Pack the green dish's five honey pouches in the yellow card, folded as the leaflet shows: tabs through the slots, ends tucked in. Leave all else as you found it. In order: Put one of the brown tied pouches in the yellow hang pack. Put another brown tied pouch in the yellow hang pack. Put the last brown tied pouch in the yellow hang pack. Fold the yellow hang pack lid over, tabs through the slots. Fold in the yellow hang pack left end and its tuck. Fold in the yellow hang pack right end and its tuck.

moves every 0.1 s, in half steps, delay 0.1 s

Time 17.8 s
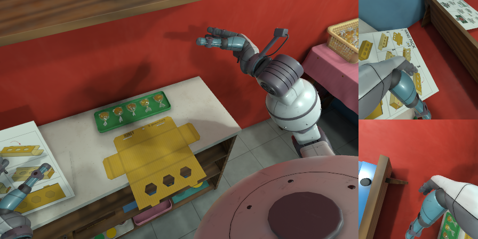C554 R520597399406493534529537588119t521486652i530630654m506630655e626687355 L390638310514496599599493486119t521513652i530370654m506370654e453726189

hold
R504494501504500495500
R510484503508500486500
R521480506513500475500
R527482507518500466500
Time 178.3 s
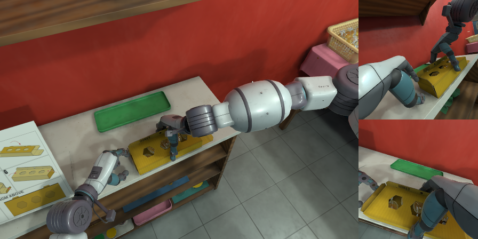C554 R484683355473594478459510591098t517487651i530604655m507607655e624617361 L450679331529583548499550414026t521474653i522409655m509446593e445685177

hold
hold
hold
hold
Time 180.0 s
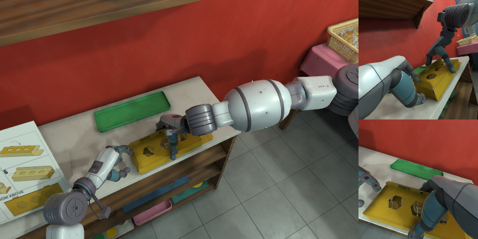C554 R484683355473594478459510591097t516487651i530603655m507606654e624617361 L452677333534583545489551414024t521474653i522412655m509446593e445685183

L508514506
L506516505i499493500
L505518506
L502518504i499493500
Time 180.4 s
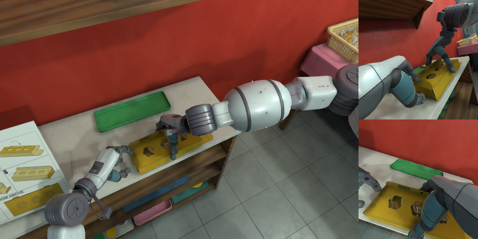C554 R484683355473594478459510591097t516487651i530603655m507606654e624617361 L452677333534583545489551415025t521474653i522411655m509446593e445685182

L499518504i499494501
hold
hold
Rt498527503
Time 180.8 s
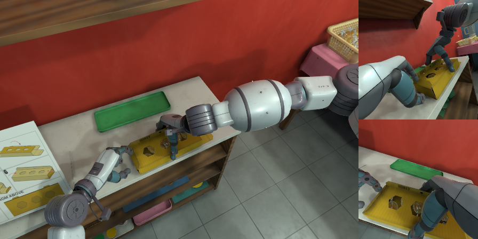C554 R484683355473594478459510591097t516487651i530603655m507606654e624617361 L452678333534582546489552415026t521474653i522408655m509446593e446686182

Li499497501
L501514506i499498501
L500516503496496499500
L497518500496490499500
L496518499496486502500i500500501
L492520497496486502500i500502500
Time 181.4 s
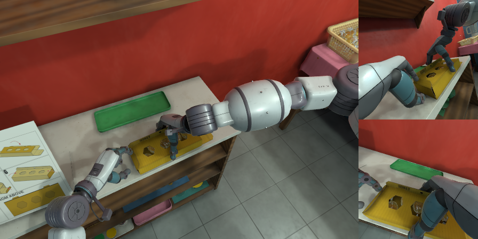C554 R484683355473594478459510591097t516487651i530603655m507606654e624617361 L452679332532582547493551414028t521474653i521405656m509446593e446686179

L494520495497484500500
L495518496497480500500i501505499
L504516498497474500500i501505499
L510510500497468500500
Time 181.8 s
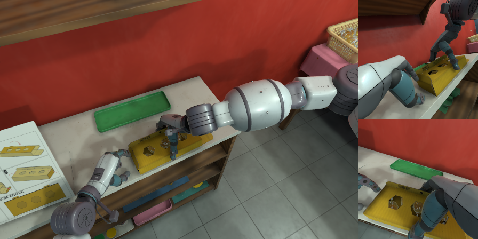C554 R484683355473594478459510591097t516487651i530603655m507606654e624617361 L450682331526583550504551414026t521474653i522408655m509446593e447687174

L509508502499478502500i500503499
L503508502499490502500i500504499e504504495
hold
hold
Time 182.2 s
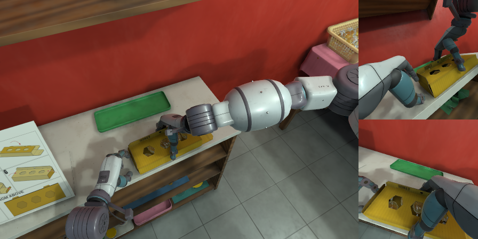C554 R484683355473594478459510591097t516487651i530603655m507606654e624617361 L451682331519583553515551415026t521474653i522408654m509446593e448688173

Li500504500
L499504504498504499500
L498498506498514499500i500505500
L497490508497522500500
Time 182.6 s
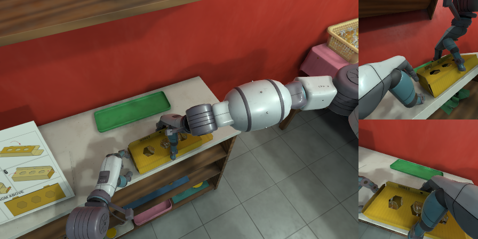C554 R484683355473594478459510591097t516487651i530603655m507606654e624617361 L452682331519583553515551415026t521474653i522409655m509446593e448688173

L497486508497524500500
L500484507500522500500
L500486507501522498500
L501488508500524500500i500498500
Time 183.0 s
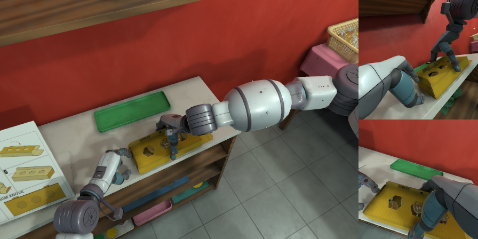C554 R484683355473594478459510591097t516487651i530603655m507606654e624617361 L452679332527583548500550414024t521474653i522414654m509446593e444683177

L500492510500520500500
L501496508498516499500i499497500
L502502507i499496500
L505506506i499496500
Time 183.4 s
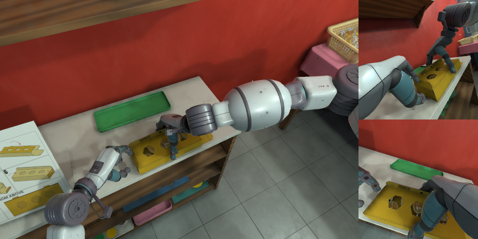C554 R484683355473594478459510591097t516487651i530603655m507606654e624617361 L452676333534583544489550414024t521474653i522413654m509446593e443682182

L508510506500500500500i499495500
L508512506
L505514506
Rt499527503i499478497 L502514504i500498501
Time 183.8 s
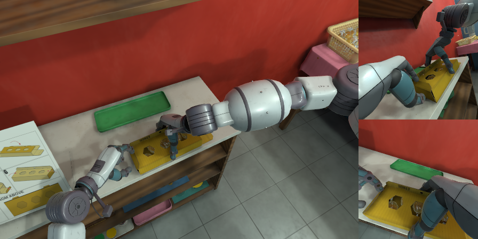C554 R484683355473594478459510591097t516487651i530603655m507606654e624617361 L454677334534583544488550414026t521474653i522409654m509446593e444683183

Li500499501
hold
R497516500
hold
Li500500501
